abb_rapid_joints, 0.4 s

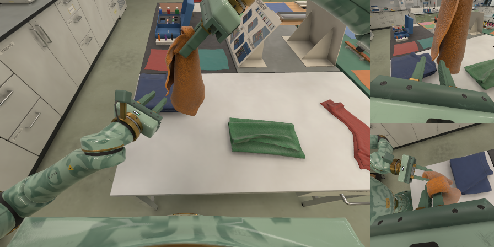R joints 98 30 -72 97 -95 85 -47, 462 -1 1229, 0 64 -76, 100 0 0, 5. L joints 23 37 -49 141 7 -72 54, 440 84 1089, 89 -39 -22, -44 -86 -25, 30. Torso joints 389. Base. Head 0 55. Camera 121 1 1415, 57 0 -82, 0 -100 0
T_ROB_R: MoveAbsJ [97.8,30.4,-72.1,96.9,-94.5,84.9,-47.1], vmax, fine, tool0;
T_ROB_R: g_MoveTo 5.0;
T_ROB_L: MoveAbsJ [22.7,36.5,-48.8,141.0,7.0,-71.6,53.9], vmax, fine, tool0;
T_ROB_L: g_MoveTo 30.0;
Set_torso [388.6];
Set_base [0.0,0.0,0.0];
Set_head [0.1,54.9];

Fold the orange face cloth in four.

T_ROB_R: MoveAbsJ [97.7,30.4,-72.1,96.9,-94.5,84.9,-47.2], vmax, fine, tool0;
T_ROB_R: g_MoveTo 0.0;
T_ROB_L: MoveAbsJ [27.5,31.2,-50.0,131.4,7.0,-67.7,51.8], vmax, fine, tool0;
Set_base [0.0,-0.1,0.0];
Set_head [0.1,54.8];
